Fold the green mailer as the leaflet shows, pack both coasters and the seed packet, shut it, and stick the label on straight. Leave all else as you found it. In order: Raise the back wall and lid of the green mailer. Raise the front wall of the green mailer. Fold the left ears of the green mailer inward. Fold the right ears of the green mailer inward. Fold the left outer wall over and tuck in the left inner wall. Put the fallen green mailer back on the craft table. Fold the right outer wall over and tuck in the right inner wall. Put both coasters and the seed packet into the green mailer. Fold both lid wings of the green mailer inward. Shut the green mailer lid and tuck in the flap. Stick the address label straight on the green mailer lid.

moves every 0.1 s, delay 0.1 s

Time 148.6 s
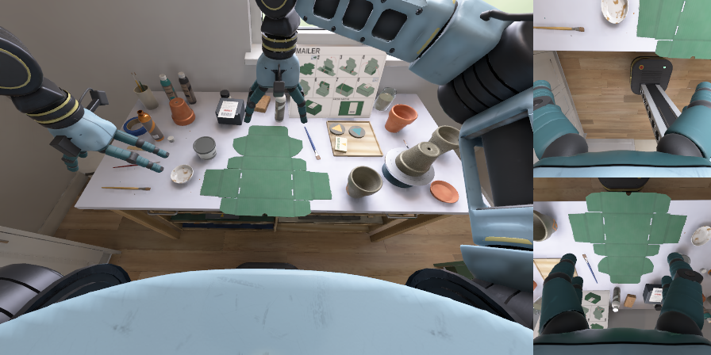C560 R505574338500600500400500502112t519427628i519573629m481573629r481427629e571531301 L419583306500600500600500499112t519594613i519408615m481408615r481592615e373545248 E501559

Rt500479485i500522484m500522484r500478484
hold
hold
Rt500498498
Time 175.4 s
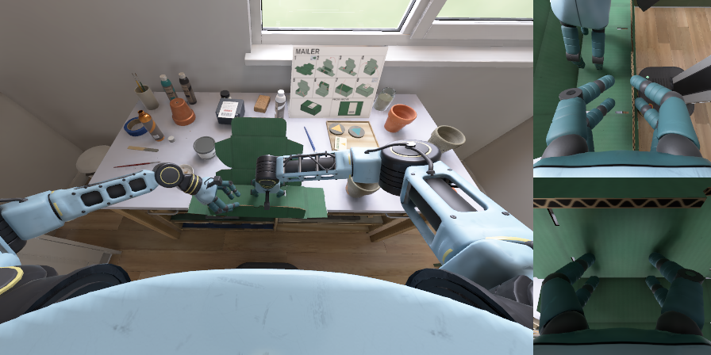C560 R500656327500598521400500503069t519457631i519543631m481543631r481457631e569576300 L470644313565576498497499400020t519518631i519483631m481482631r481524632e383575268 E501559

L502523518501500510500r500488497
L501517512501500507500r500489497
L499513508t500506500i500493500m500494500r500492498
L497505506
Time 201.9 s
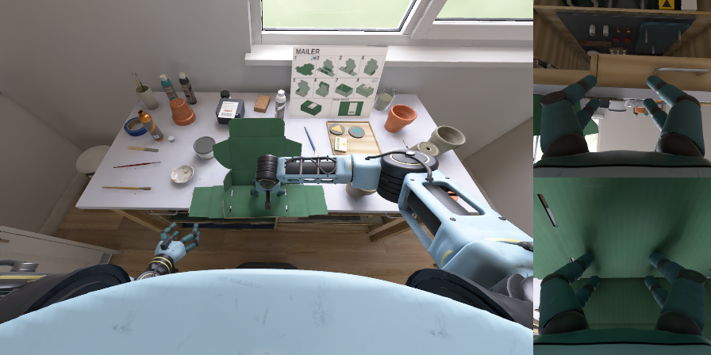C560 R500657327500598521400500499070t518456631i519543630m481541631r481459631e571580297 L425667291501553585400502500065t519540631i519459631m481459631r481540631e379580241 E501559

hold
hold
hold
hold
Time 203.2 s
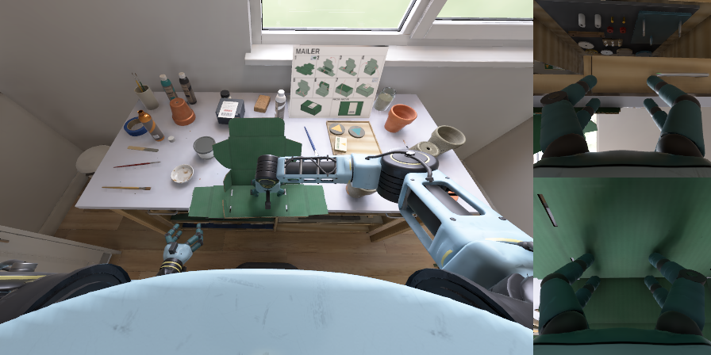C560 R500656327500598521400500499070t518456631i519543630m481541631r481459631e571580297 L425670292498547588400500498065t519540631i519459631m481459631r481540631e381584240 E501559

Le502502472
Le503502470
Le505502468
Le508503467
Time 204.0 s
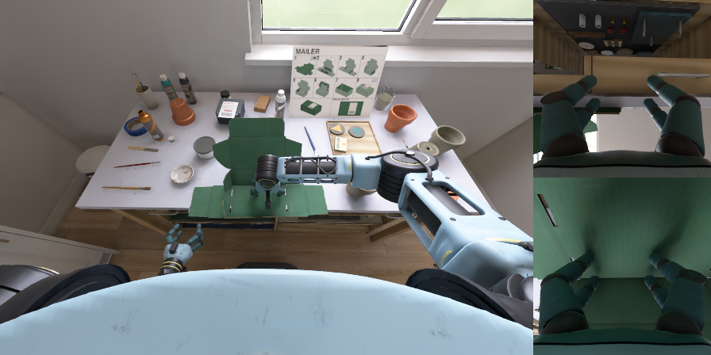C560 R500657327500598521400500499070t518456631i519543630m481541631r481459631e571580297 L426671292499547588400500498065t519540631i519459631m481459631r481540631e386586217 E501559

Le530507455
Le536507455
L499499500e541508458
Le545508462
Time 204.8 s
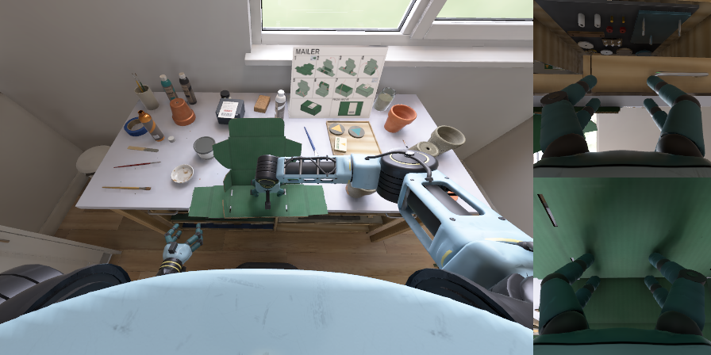C560 R500657327500598521400500499070t518456631i519543630m481541631r481459631e570580297 L425670293498547588400500498065t519540631i519459631m481459631r481540631e413591191 E501559

L499498522e519514502
L500495523500500498500e520513503
L501483518497500490500
L502468512495501481500
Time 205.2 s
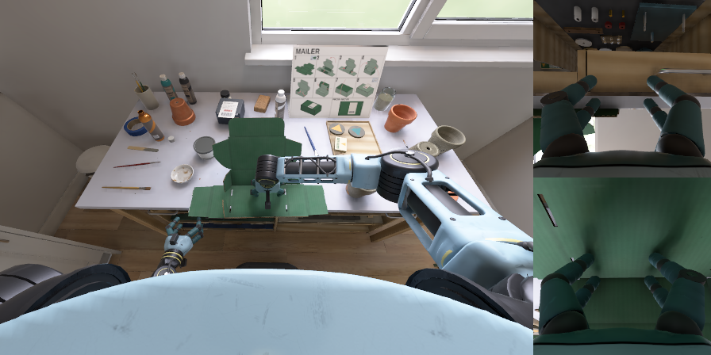C560 R500657327500598521400500499070t518456631i519542630m481541631r481459631e571580297 L425668300500548588400504498065t519540631i519459631m481459631r481540631e422596191 E501559

L506462506493501475500
L510464505492502474500
L514471506490503473500
L516475507489505473500
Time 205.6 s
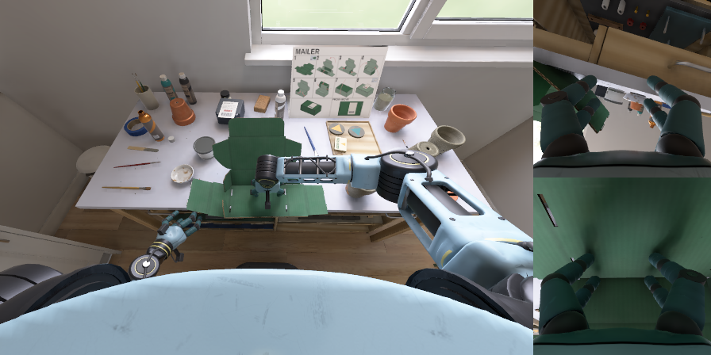C560 R500657327500598521400500499070t518456631i519543630m481541631r481459631e570580297 L428656302518554582406534498065t519540631i519459631m481460631r481540631e436596189 E501559

L518478507488506472500
L520480507488508473500
L522479507487510475500
L524476507485513479500
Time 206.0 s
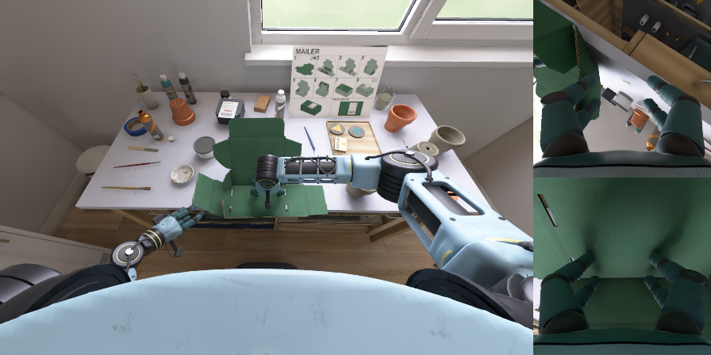C560 R500657327500598521400500499070t518456631i519543630m481541631r481459631e571580297 L436648303543556571422563498065t519540631i519459631m481460631r481540631e430599193 E501559

L528474506484516482500
L533474505483519485500
L538476503482520490500
L538480502483520496500i500497500
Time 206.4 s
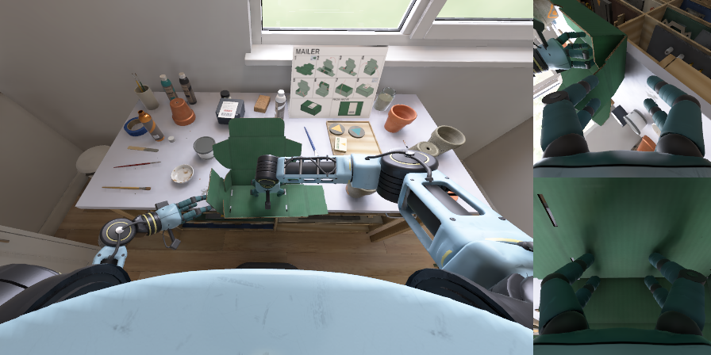C560 R500657327500598521400500499070t518456631i519543630m481541631r481459631e571580297 L447639304567558547435576498063t519540631i519461631m481460631r481540631e418603202 E501559

L527488501488514499500
L512495498
L499498487495505500500i500499500
L490499476495507501500
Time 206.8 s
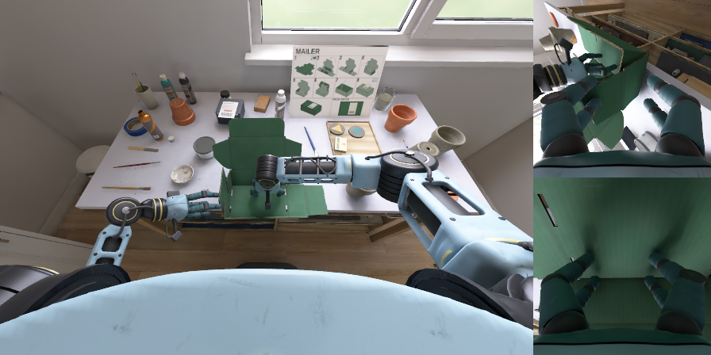C560 R500657327500598521400500499070t518456631i519543630m481541631r481459631e571580297 L453636302572562532435576498065t519540631i519459631m481460631r481540631e411604209 E501559

L486499468493508502500i500501500
L488498468493509504500t500503500i500498500m500496500r500503500
L504495481493508509500m500495500
L523491497494507514500m500497500
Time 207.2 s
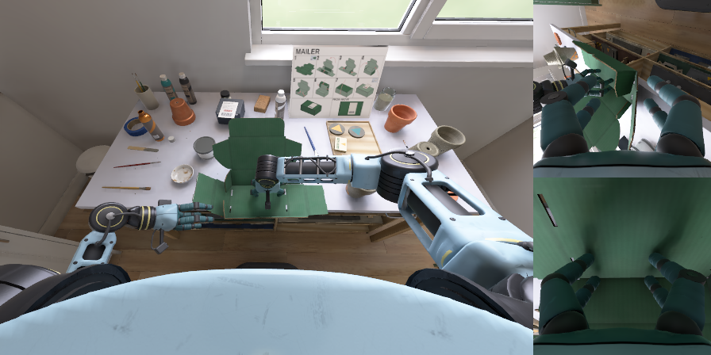C560 R500657327500598521400500499070t518456631i519542630m481541631r481459631e571580297 L450635292571568519431572498068t519542631i519458631m481458631r481542631e407599205 E501559

L536489507495506517500r500501500
L539487510496505517500
L539487511496505517500
L537487510496505517500
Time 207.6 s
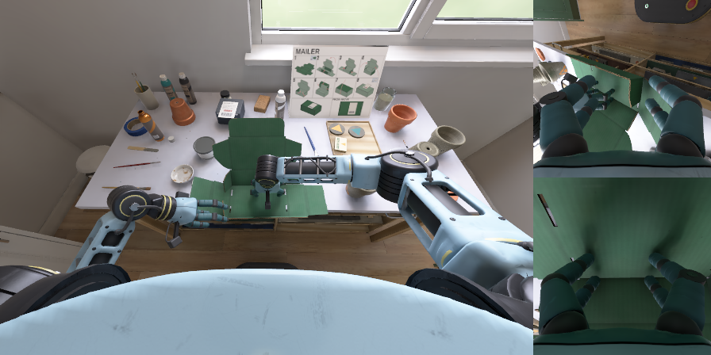C560 R500657327500598521400500499070t518456631i519543630m481541631r481459631e571580297 L463631294556582510417556500070t519543631i519457631m481457631r481543631e401603221 E501559

L525491507498503512500
L512495504
hold
hold
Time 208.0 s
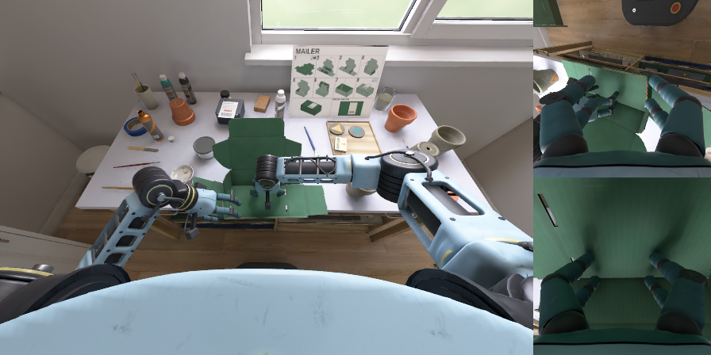C560 R500657327500598521400500499070t518456631i519543630m481541631r481459631e570580297 L468629295546588508411546501070t519543631i519457631m481457631r481543631e402606232 E501559

hold
R502496499501499500500r500499500
R504481497t500507501i500493501m500495500r500505500 L502501503500500502500
R516466491499498502500t500512501i500487501m500489500r500511500 L509500514502499511500
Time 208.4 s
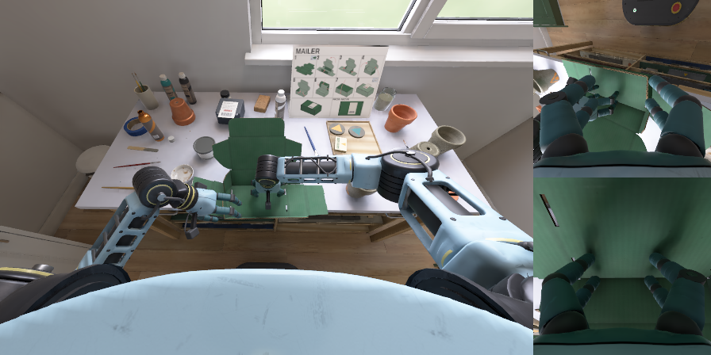C560 R501654326500598521400500498067t519459631i519542631m481541631r481459631e572579296 L469629295546588507411546501070t519543631i519457631m481457631r481543631e402606232 E501559

R530457484496499504500t500512500i500488500m500489500r500511500 L517500526506497521500e516508558
R542457481494499506500t500512500i500488500m500488500r500512500 L523499536508496528500e522503578
R549461483492499506500t500505499i500492499m500492499r500508499 L524500540509496530500e526494584
R555473489492499505500t500516495i500476493m500476493r500524493 L523504544508496526500e525485578
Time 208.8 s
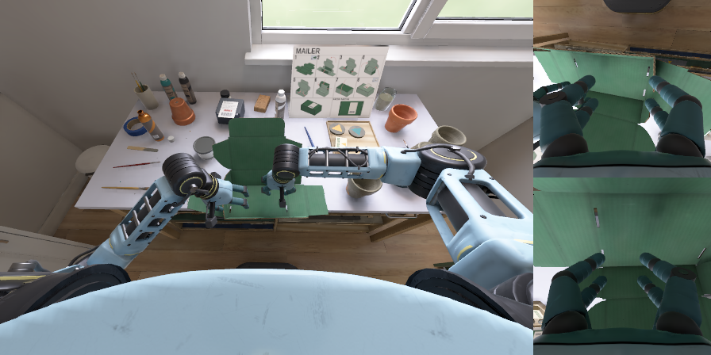C560 R513640321493599516400494497039t519472631i519528631m481528631r481472631e589572293 L474630307517597516402518500070t519543631i519457631m481457631r481543631e409608257 E501559

R560487496492499503500t500504499i500495499m500494499r500506499 L521511545507497519500e522480566
R560503503492500503500t500512497i500484495m500483495r500517495 L517525543504498511500e518485543
R557517509492500503500t500496502i500507503m500507503r500493503 L513539537
R553529513492500503500 L508553524
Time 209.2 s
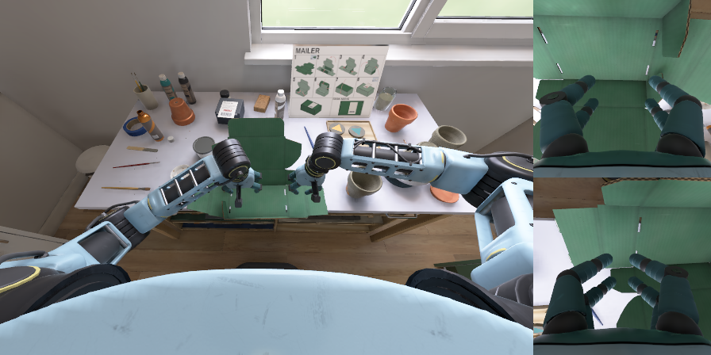C560 R534639321488599506401488497016t519482629i519515628m481514628r481486628e606567282 L480638323498598521400499497070t519543631i519457631m481457631r481543631e417603275 E501559

R547535518493500502500m500510503r500490503 L504559510
R531530533t500497501i500505501e494505504 L500548501
R514522549498500501500 L499531498
R501512560500500507500 L499520498
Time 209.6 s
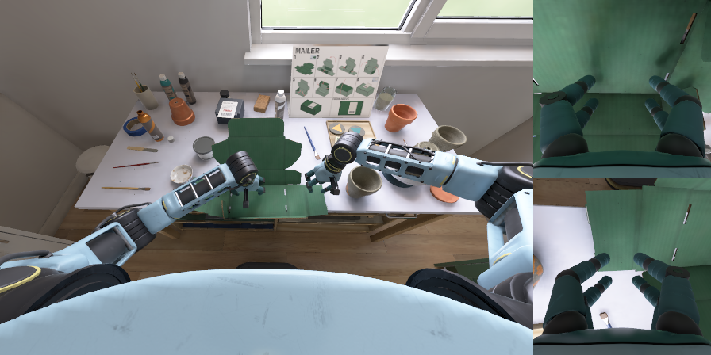C560 R546650332486599499401486498031t519476631i519523631m481523631r481477631e605570281 L481655326498598522400499497070t519543631i519457631m481457631r481543631e418605272 E501559

R496507561500500513500 L499515498
R491504556501501518500 L499510498
R485504548501501521500
R479504529501501522500 Li500499501
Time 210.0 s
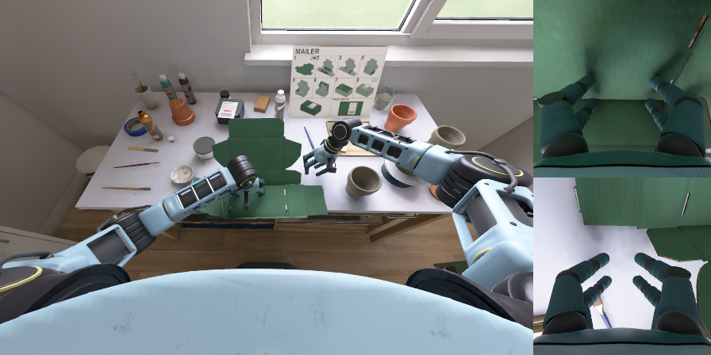C560 R544653353466594498406466498032t519476631i519524631m481524631r481476631e593575289 L481657327499598522400499497070t518544631i519458630m481457631r481543631e419605272 E501559

R476503509502500521500
R482502489504500515500
R489501474507500508500e529503477 L499510498t500499501
R495499457512500501500e545493467
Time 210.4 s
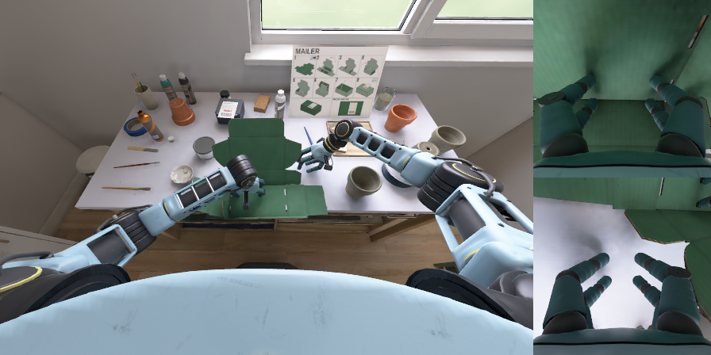C560 R537653352449586502414449496032t519476631i519524631m481524631r481476631e595579286 L482657327499598521400500497070t518544631i519458630m481457631r481543631e419605272 E501559

R498498443516501496500 Li500498502
R496497442518501495500
R493497449518500496500 Lt501498501
R486497461513500497500
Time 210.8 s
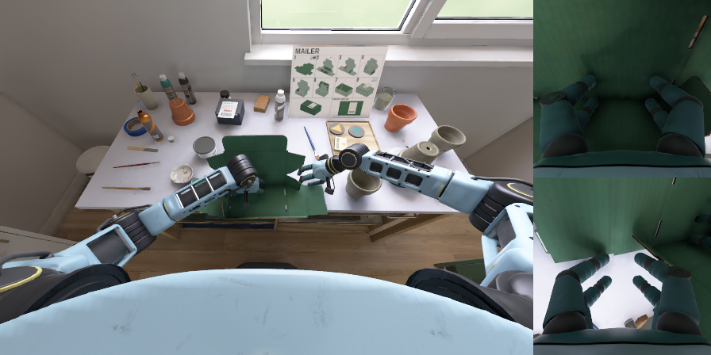C560 R537653334454586521411456487032t519476631i519524631m481524631r481476631e611575272 L482656327499598521400500497070t518544631i519458631m481457631r481543631e419605273 E501559

R481498472507500498500 Li500497501
R473498484
R468500492500500500500
R463500497495499502500i500502501 L499510498501500500500t501498501i500497501
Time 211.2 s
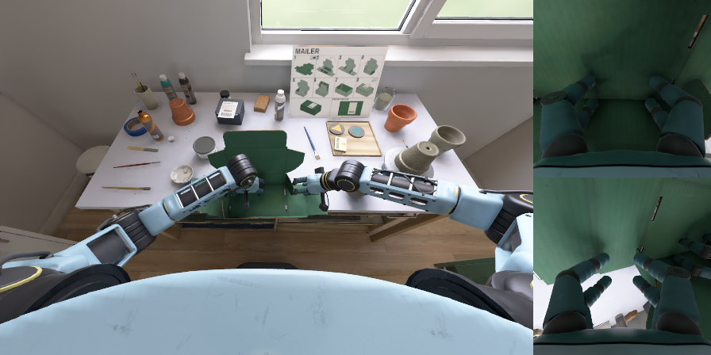C560 R529652326456586527410458485031t519476631i519523631m481524631r481476631e611577271 L481656327499598521400500497070t519544631i519458631m481457631r481543631e419605273 E501559

R461501500490499504500
R464501502486499504500i500501500 Li500496501
R469502502485499504500m500503501
R480501501490499503500
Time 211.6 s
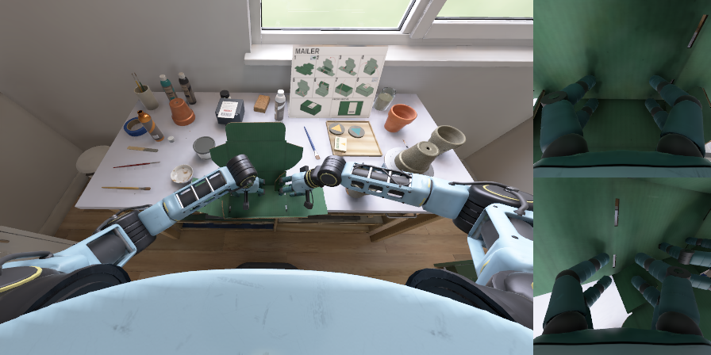C560 R516653326451586513413452490032t519476631i519524631m481522631r481476631e602581278 L482656327499598522400500498070t519543631i519458631m481457631r481543631e419605273 E501559

Rm500504501 L499511498t500498500
Rm500503500
Rm500503500 Li500496500
hold
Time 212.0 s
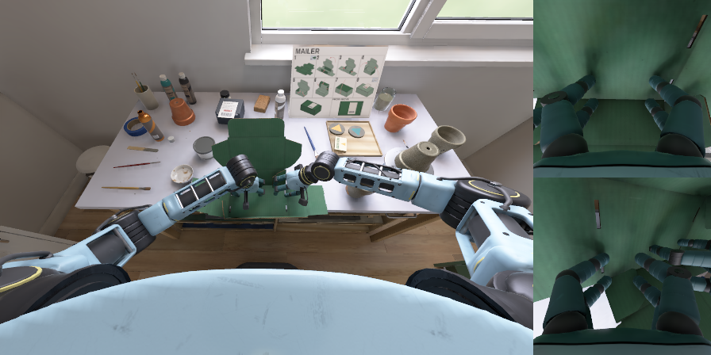C560 R513653326450586510413451492032t519476631i519524631m481525631r481476631e601581280 L482656327499598522400500497070t519543631i519457631m481457631r481543631e419605273 E501559

hold
hold
R499500501m500501500
hold
hold
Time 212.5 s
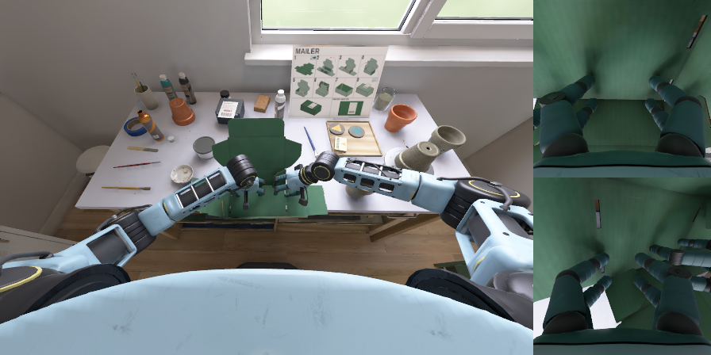C560 R513653326450586510413451492032t519476631i519524631m481525631r481476631e601581280 L481656327499598522400500497070t518543631i519457631m481457631r481543631e419605273 E501559

Rm500500501 Lt501498501
Rm500500501
Rm500499500
hold
R513501499496500498500
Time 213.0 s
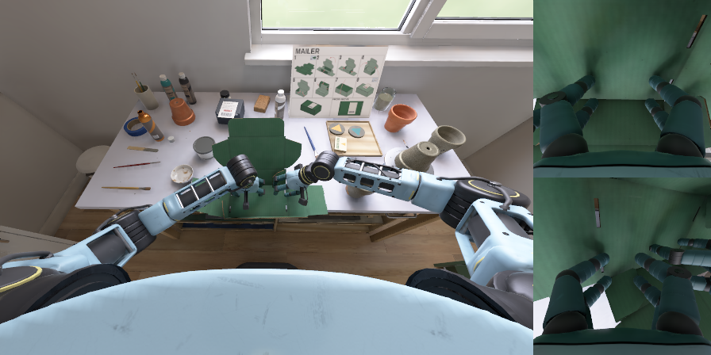C560 R513653326450586510413451492032t519476631i519524631m481525632r481476631e601581280 L481656327499598522400499497070t519543631i519457631m481457631r481543631e419605273 E501559

R536501496489500496500 Lt500499501
R555500492488501491500e520483490
R562498488492501486500e524478487 Li500497501
R560496480497500482500
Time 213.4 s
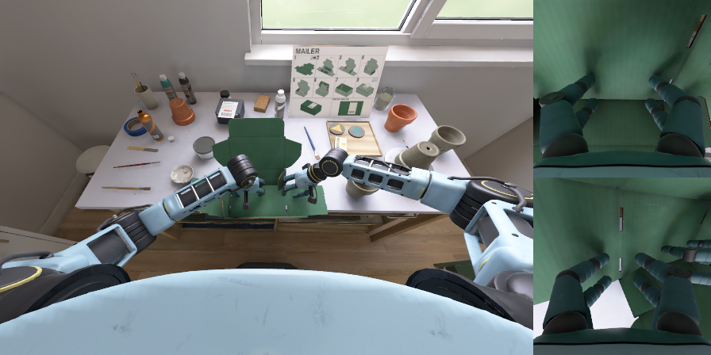C560 R527653324456590501410456497032t519476631i519524631m481524631r481476631e607576277 L481656327499598522400499497070t519543631i519457631m481457631r481543631e419605273 E501559

R555496467501500481500 Li500496501
R542496453504500483500
R525498441505500489500
R511499432505500495500
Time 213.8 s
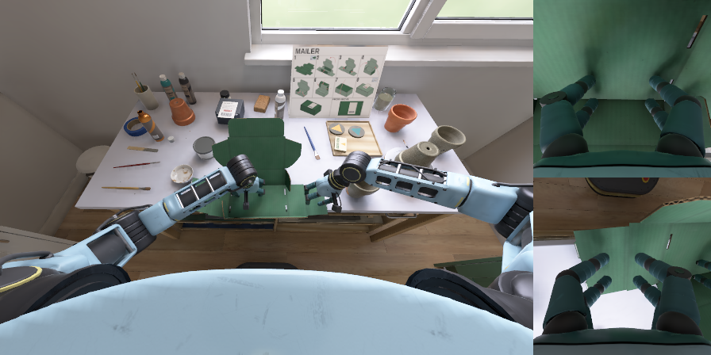C560 R546652311476597504403476497032t519476631i519524631m481524631r481476631e617570266 L481656327499598522400499497070t518543631i519457631m481457631r481543631e419605273 E501559

R503500426505500501500
R491503434507500505500
R474507454510499508500
R467508482510498509500 Li500495501
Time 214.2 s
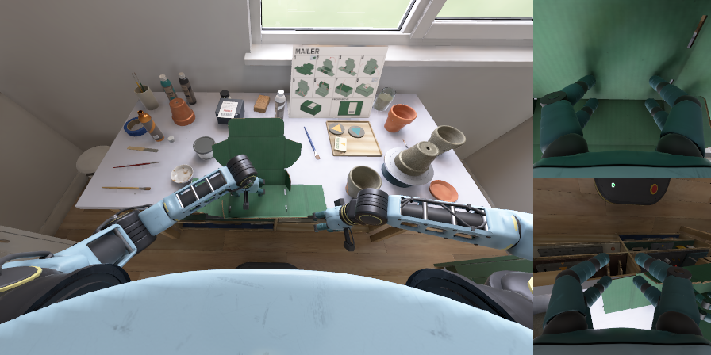C560 R546652288475596512403475495032t519476631i519524631m481524631r481476631e622567253 L481656327499598522400500497070t518543631i519457631m481457631r481543631e419605273 E501559

R473506508506498507500 Lt501498500
R485504528501499504500
R494502541498500502500e491504523
R497500543496500501500e490502525
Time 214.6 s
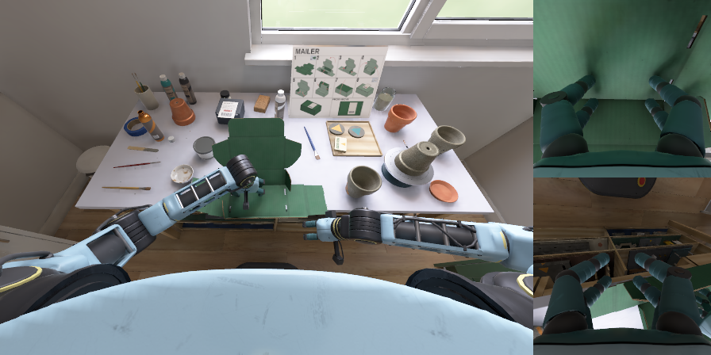C560 R537655290468593518405469492032t519476631i519524631m481524631r481476631e619571258 L482656327499598522400500497070t519543631i519457631m481457631r481543631e419605273 E501559

R495499538495500500500e489503525
R491498528495500501500e489504521
R486498516497500503500
R480498506499499506500
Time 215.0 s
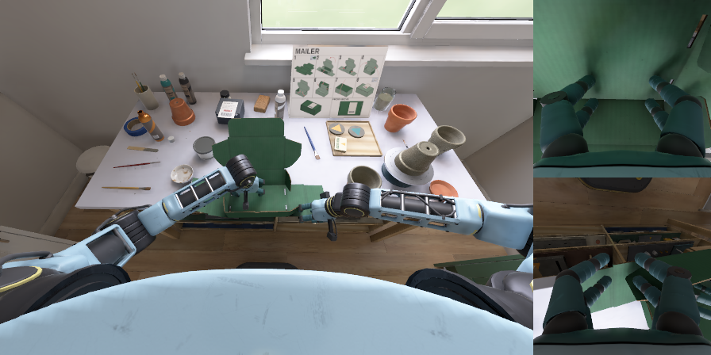C560 R535654303466593512406467493032t519476631i519524631m481524631r481476631e616573265 L481656327500598522400500498070t519543631i519457631m481457631r481543631e418605273 E501559

R474498498500499509500 Li500495500
R469498497500499511500
R465499499500498512500m500502500
R466499503500498510500
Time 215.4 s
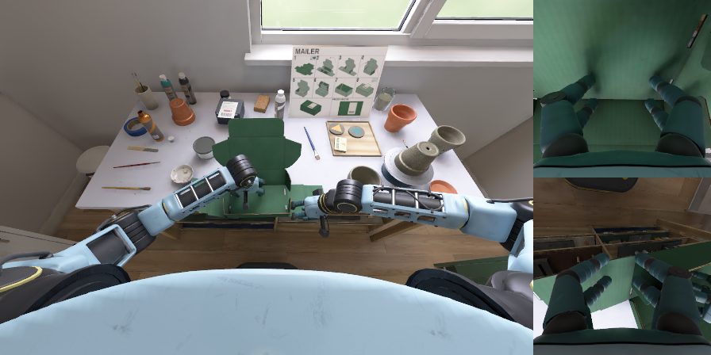C560 R525654303456589511410456492032t519476631i519524631m481522631r481476631e613576268 L481657327499598522400500498070t519543631i519457631m481457631r481543631e418605273 E501559

R468500506m500503500
R476500506m500504501 Lt500499501
R486500504m500504501
hold
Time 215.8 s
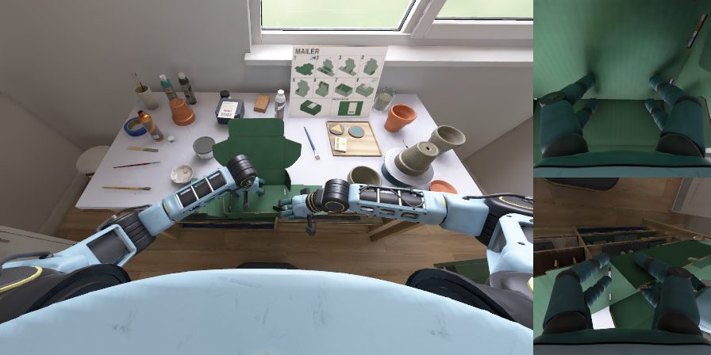C560 R515653304450586511414450491032t519476631i519524631m481524631r481476631e609580272 L481657327499598522400500497070t519543631i519457631m481457631r481543631e419605273 E501559

Ri500501501
hold
Rt500502500
R509500501500501499500t500497500i500506501m500506500r500496500
R528500501500501497500i500507501 Lt501499501
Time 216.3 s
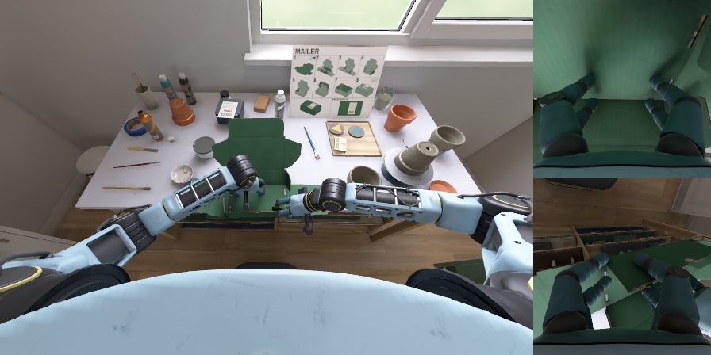C560 R515653304450586511414450491032t519475631i519523631m481525631r481476631e609579272 L481657327499598522400499497070t518543631i519457631m481457631r481543631e419605273 E501559

R543498500500501494500t500488499i500516499m500514499r500488500
R546495500500501492500t500479500i500527498m500527498r500478500
R540493501499503491500t500470500i500540495m500541495r500468500 Li500495501
R533493503497507492500t500468498i500546488m500541493r500465497
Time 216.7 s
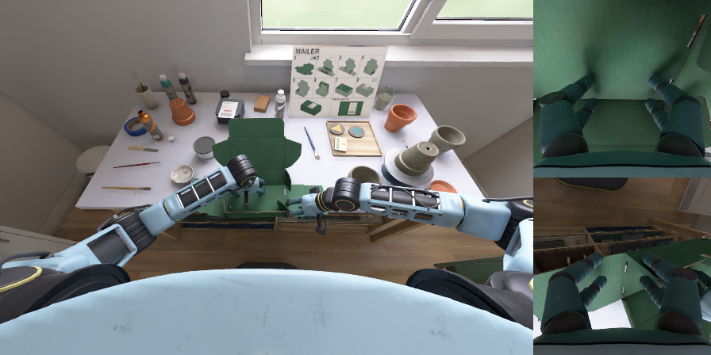C560 R529652304456589512410457492069t519459632i519544631m481544631r481461632e616573265 L481657327499598522400499497070t519543631i519457631m481457631r481543631e419605273 E501559

R525493505494511494500t500463488i500552471m500545480r500460488
R517494507491515497500t500463481i500548456m500544466r500461480
R511495509489518500500i500534460m500529476r500472483
R509496509488520501500i500505494m500508493r500484489
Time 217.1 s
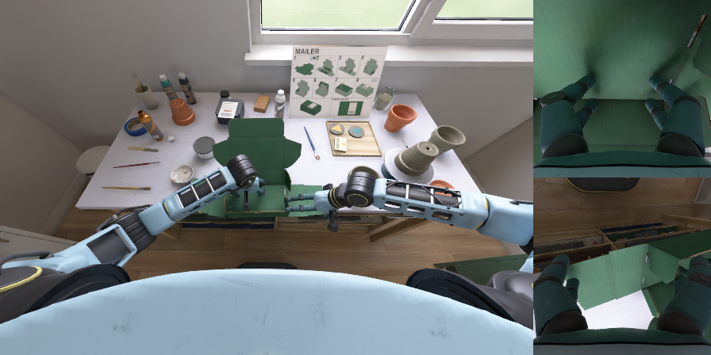C560 R537650306463592510408462508112t519413619i519599608m481594613r481416620e618570263 L481656327499598522400499497070t519543631i519457631m481457631r481543631e419605273 E501559

R508496509489520501500i500497504m500498502
R508496508489520500500i500495505e500495504
R507495509489519501500m500498502 Lt500499500
R507495509489519501500
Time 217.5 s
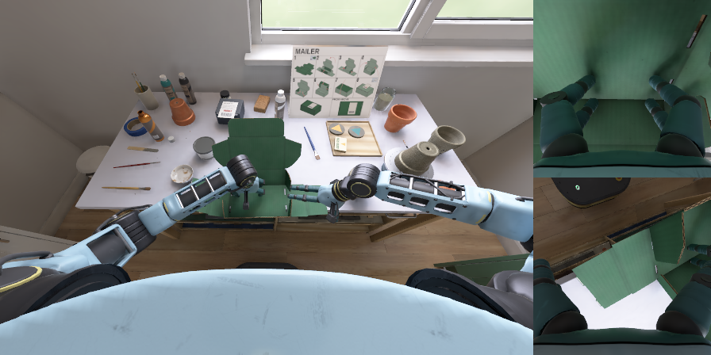C560 R541648309464593506414464537112t519407614i519597611m481596612r481407614e618569264 L481656327499598522400499497070t519543631i519457631m481457631r481543631e419605273 E501559

R507496508489520501500i500499501
R508496508489520501500
R507496509489520501500
R506497509489519501500 Li500494500
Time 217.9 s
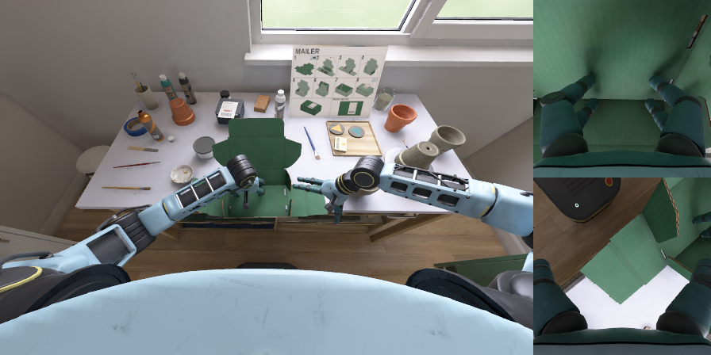C560 R544647312463593502427470562112t519407614i519595613m481595613r481407614e618568265 L481656327499598522400500497070t518543631i519457631m481457631r481543631e419605273 E501559

R502500511488519501500
R496506513488519502500
R491510514488518503500
R488513515488518504500
